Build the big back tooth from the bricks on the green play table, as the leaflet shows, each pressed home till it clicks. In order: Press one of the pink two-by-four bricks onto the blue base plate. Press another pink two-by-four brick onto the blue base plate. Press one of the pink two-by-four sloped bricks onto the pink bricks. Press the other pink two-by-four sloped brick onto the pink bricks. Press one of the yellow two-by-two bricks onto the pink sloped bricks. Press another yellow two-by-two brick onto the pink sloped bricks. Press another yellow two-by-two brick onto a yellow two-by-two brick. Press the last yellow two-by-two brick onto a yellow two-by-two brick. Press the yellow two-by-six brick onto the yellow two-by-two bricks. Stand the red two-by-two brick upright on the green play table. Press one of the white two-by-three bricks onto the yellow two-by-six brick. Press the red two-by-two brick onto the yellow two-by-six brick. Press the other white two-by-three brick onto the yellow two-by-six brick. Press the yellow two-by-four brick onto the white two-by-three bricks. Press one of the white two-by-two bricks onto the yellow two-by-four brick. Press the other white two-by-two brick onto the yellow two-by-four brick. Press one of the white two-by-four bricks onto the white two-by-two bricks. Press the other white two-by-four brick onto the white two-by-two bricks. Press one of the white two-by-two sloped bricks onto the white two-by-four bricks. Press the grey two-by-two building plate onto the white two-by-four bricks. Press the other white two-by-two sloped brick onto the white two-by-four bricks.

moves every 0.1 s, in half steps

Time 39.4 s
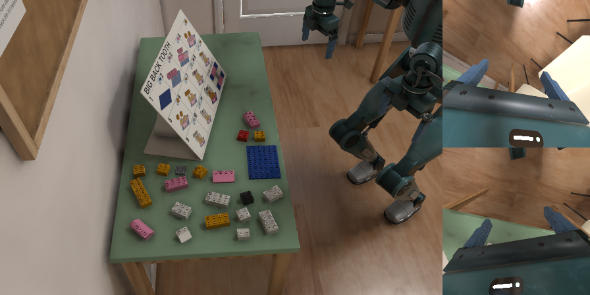C549 R572699531499600500549500413110e564676598 L613698440500600500549500413110e670675404

hold
B502501498
B507505493
B515509487
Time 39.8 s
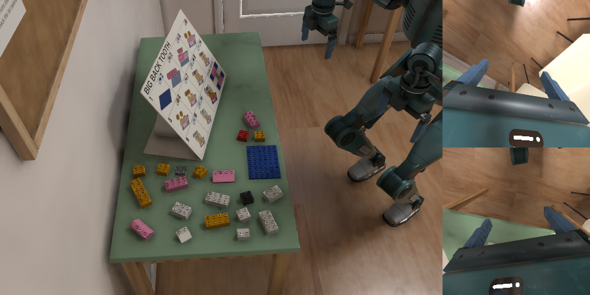C549 R571699531499600500549500413110e563676598 L611698440500600500548500412110e669675403

B524514479
B531518472
B538523466
B544526461
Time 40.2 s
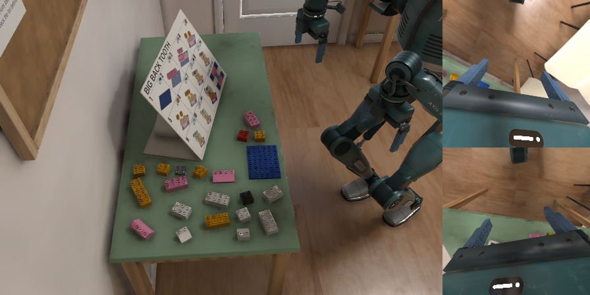C549 R563699526499600500541500409110e562676594 L595698431500600500540500408110e652675391

B549528457
B554531452
B558533449
B561535446
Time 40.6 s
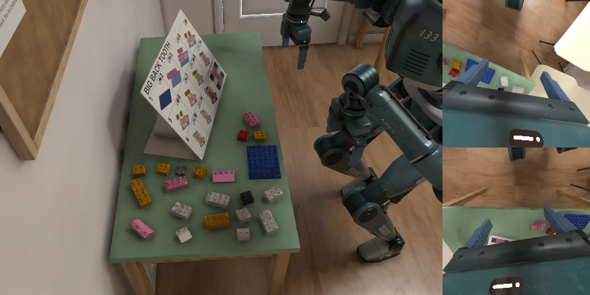C549 R549699519499600500527500404110e558676587 L567698421500600500527500404110e619675375

B563535444
B563535444
B564535443
B562535445
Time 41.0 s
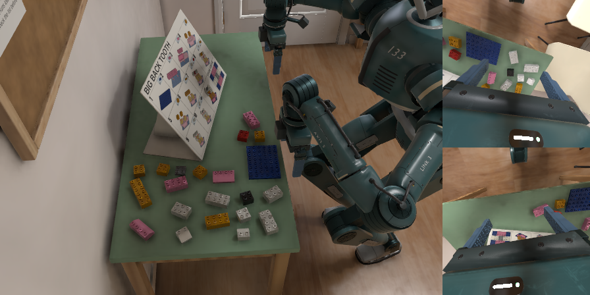C549 R532699515499600500511500401110e552676580 L534699415500600500511500401110e578675360

B559533448
B556532450
B551529455
B546526459
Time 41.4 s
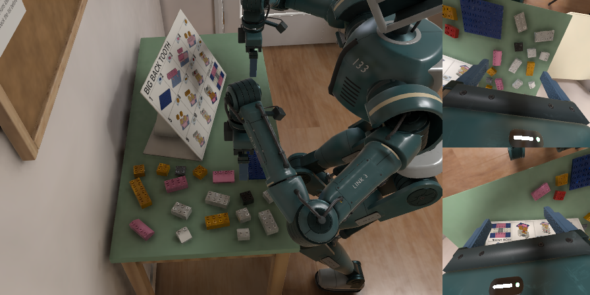C549 R517699513499600500497500400110e545676575 L505699414500600500497500400110e539675354

B540523464
B533520470
B526516476
B520512482
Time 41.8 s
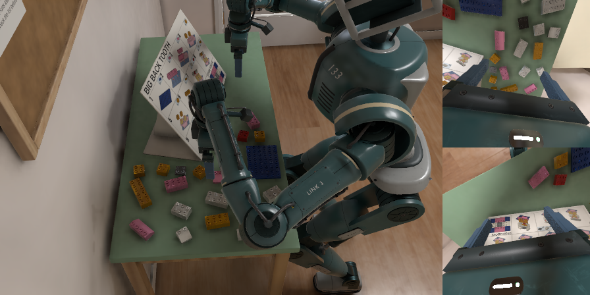C549 R508699513499600500489500401110e541676572 L487699416500600500488500401110e514675352

B512507489
hold
hold
hold
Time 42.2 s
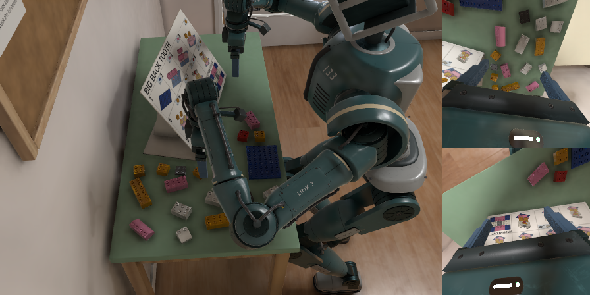C549 R507699513499600500487500401110e540676572 L485698416500600500487500401110e509675353

hold
hold
hold
L495488503e495484503
L486480507500496500500e493466502
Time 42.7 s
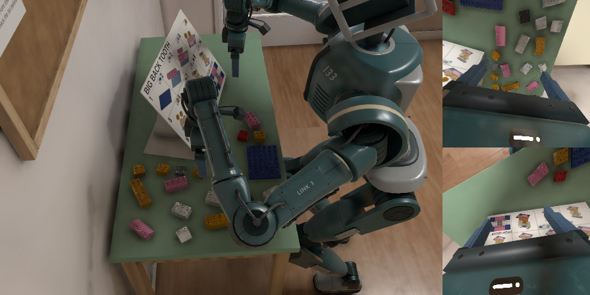C549 R507699513499600500487500401110e540677572 L484697417500600500487500401110e509674353

L461496515500482500500e490456508
L436524525500466500460e485456517
L418558530500456500460e480468528
L411578533499454502460
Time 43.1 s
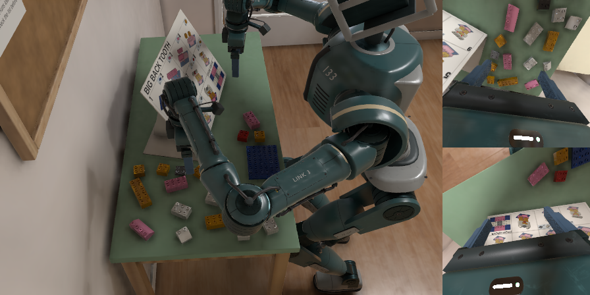C549 R507699513499600500487500401110e540677572 L471704422501600500512500401095e506666356

L423594527499462502460
L441602522499474502461
L463592513499486502500
L480576507
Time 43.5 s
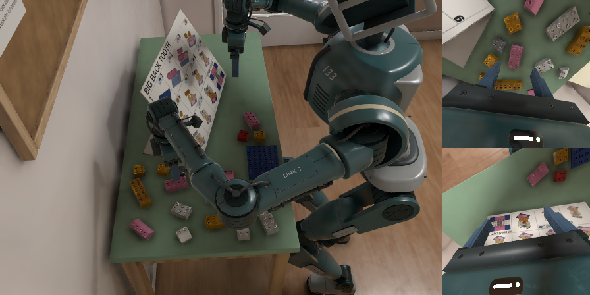C549 R506699513499600500487500401110e540676572 L460721425500600499528499404064e502673364

L493552504
L498534501
L500516500
hold
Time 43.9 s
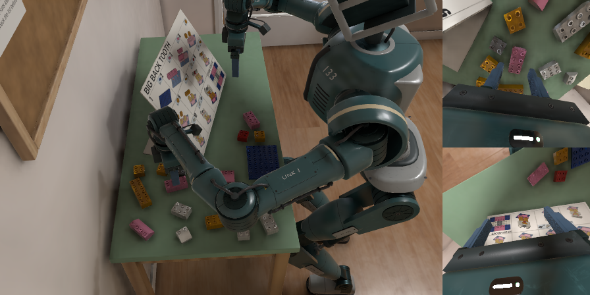C549 R507699513499600500487500401110e540676572 L459729426500600500528500404052e502677365

hold
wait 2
L502522501
L502544501500498500500e502510501
L502552499e504518499
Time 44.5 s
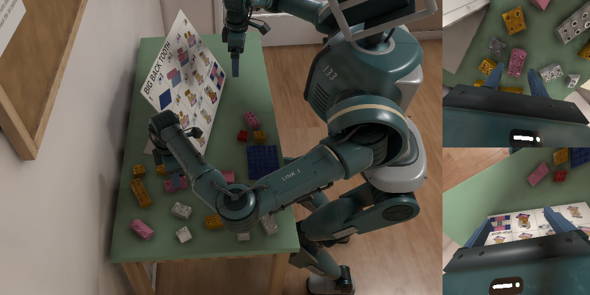C549 R507699513499600500487500401110e540676572 L459733426500600500528500404052e503678365

L500542500500498500468e504516501
L500530500
L500516500
hold
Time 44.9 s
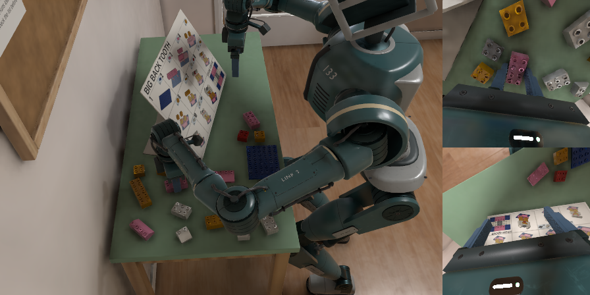C549 R507699513499600500487500401110e540676572 L459740426500600500529500404031e503681365

hold
hold
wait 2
R501488496 L502488501
R504480491500504500500e492478498 L506472502502502501500
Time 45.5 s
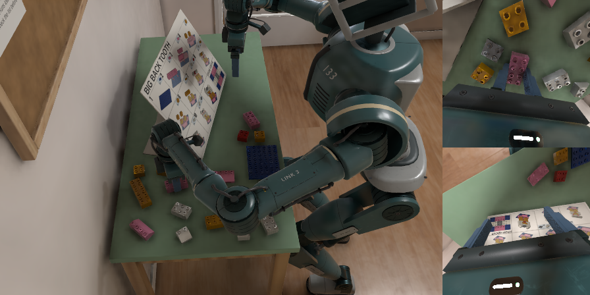C549 R507698513499600500487500401110e540676572 L460739426500600500529500404031e503680365

R509486480500520500500e492466500 L524448504502512501500
R516502469500538500500e494460500 L546438508501526498500
R521518460500554500500e494460500 L563446512498544499500
R522528456500562500460e492454498 L573462515500560500500
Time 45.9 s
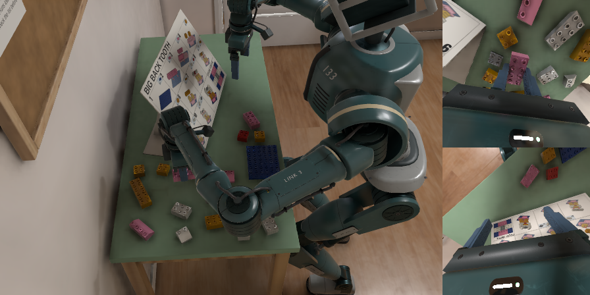C549 R510698507499600500464500407110e538668572 L468728428500600500511500401031e504676361

R524536457500566500460e489458493 L575476513501568498500e505492489
R524542457498566499460e485478488 L573482513501570498500e505492489
R524552455498566499460 L571488514499570498500e502492492
R522560454498562499460 L571490514498572499500
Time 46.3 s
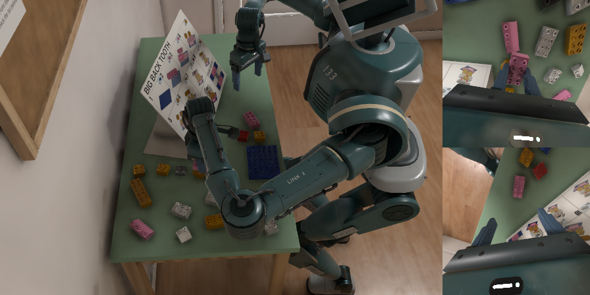C549 R515707498500600500425500434083e535664569 L484724430500600500462500408031e505674359

R521570460500550500500 L571492514501570498500
R517578465500536500500 L571494514501570498500
R512574476500518500500 L573496513500570500500
R507562487 L575498513500570500500
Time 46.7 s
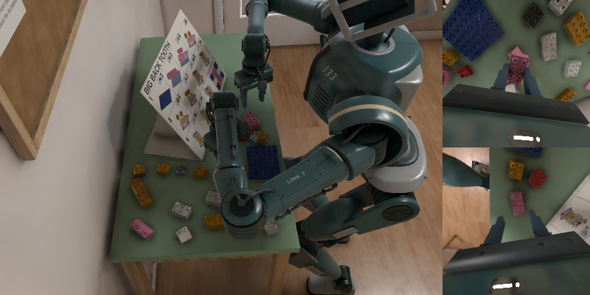C549 R518721491500600501410500456052e530672564 L497723433500600500425500434031e505674359

R503542495 L575502515500568500500
R501528498 L576506516499568498500
L578514516499564498500
R500504500 L575522513500554500500e489508526
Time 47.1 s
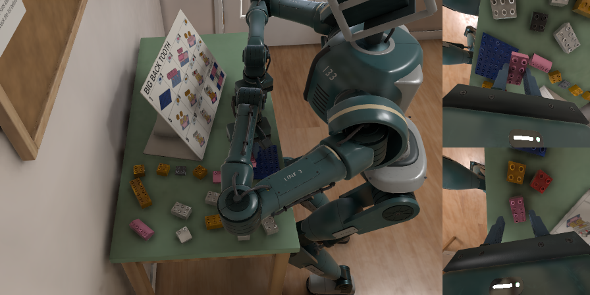C549 R518729490500600500410500457052e530675563 L515724437500600500401500483031e503676363

L565534513500536500500
L547542510500516500500
L526540505
L510530501
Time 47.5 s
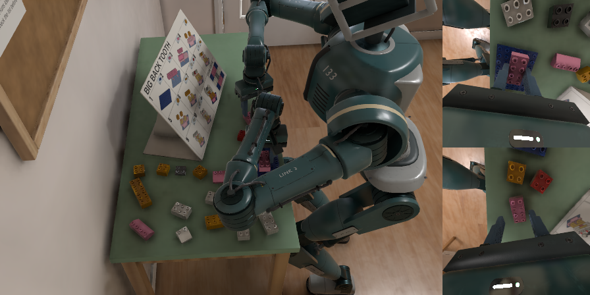C549 R518729490500600500410500457052e530675563 L525731439500600500400500500031e502680367

L500518500
L498510499
L498504499
hold
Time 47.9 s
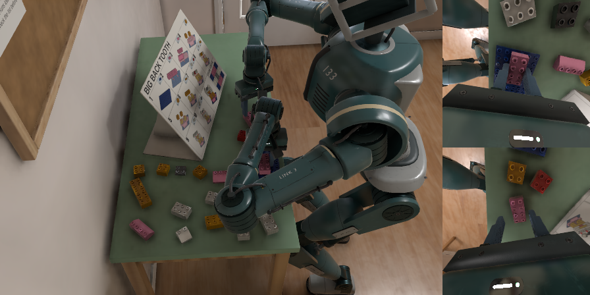C549 R519729490500600500410500457052e530675563 L525734438500600500400500500031e503681367

hold
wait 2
L500508500
L502516501502498499500
L502518501
